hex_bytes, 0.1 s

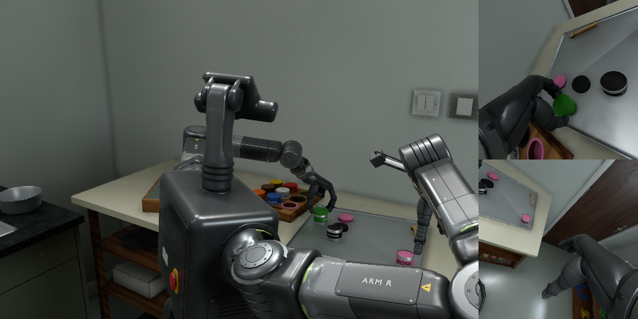R 382 415 784, 0 100 0, 75 0 66, 96, tips 15 -12 123, 21 106 124, 4 106 125, -13 107 122, -28 104 102. L 263 589 1340, 0 100 0, -96 0 -28, 46, tips 15 -16 124, 24 -77 125, 7 -76 125, -10 -42 56, -22 -42 51. Base. Camera 646, 0 29 96, 100 1 0

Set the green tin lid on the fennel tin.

8008008008008008000008008008008008008008008008008008008008008008007FE7FD817800800800AD6800800800800800800800800800800800800800800800800800800
